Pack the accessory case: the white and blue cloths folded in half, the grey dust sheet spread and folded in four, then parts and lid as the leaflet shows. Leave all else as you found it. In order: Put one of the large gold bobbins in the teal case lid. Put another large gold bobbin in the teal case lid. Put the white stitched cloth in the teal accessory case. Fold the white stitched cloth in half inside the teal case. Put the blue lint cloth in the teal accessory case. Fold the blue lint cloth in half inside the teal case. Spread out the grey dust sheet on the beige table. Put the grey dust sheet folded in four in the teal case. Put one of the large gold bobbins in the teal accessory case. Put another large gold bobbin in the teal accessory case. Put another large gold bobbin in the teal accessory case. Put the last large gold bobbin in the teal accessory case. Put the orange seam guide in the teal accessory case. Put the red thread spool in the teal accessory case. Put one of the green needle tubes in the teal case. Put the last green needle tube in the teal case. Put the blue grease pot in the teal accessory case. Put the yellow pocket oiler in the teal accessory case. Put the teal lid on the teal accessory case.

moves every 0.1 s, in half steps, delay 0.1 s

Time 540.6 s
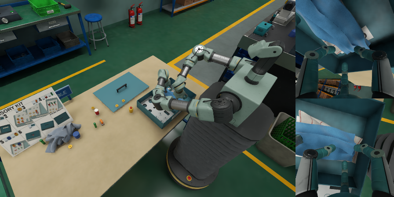C550 R582746457527593526547511413054t500465647i530517646m470518647e603652488 L556747486526593527419536453055t500536647i530482646m469482647e532689401

R503528501 L503526501
R502522499 L502522499
R502518499 L502516499
L502508499
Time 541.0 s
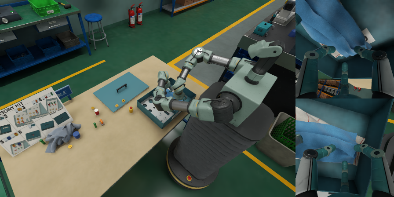C550 R583751457527593526548511413054t500465647i530517646m470518647e603656487 L557752486527593526419536453055t500535647i530482646m469482647e534691401

R503506501
L504500500
hold
hold
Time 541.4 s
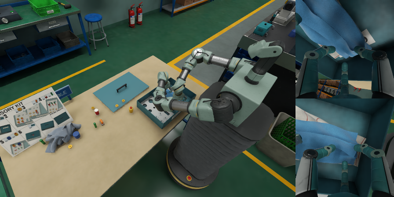C550 R583752457527593526548511413054t500465647i530517646m470518647e603657487 L557753486526593527419536453055t500535647i530482646m469482647e535692401

hold
L502496499
hold
hold
R503496501 L503496501
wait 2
R503500501
R504502502 L503500501
R504508507 L503504501
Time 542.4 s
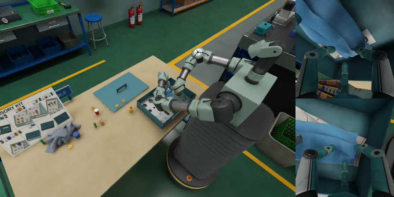C550 R583752458527593526548511413054t500465647i530517646m470518647e603657487 L557753487526593526419536453055t500535647i530482646m469482647e535692401

R505514511 L504510502
R504518517 L504514502
R504520517 L504514502
R505516516 L505512504
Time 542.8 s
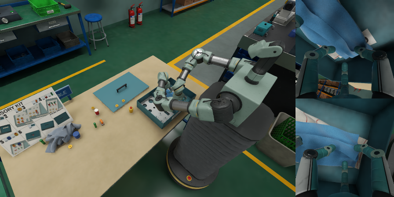C550 R583754459527593526548511413054t500465647i530517646m470518647e604659487 L557755487526593527419536453055t500536647i530482646m469482647e536693401

R507512515 L506508506
R510506512 L507504507
R511502510 L510500508
R513500509 L512500507
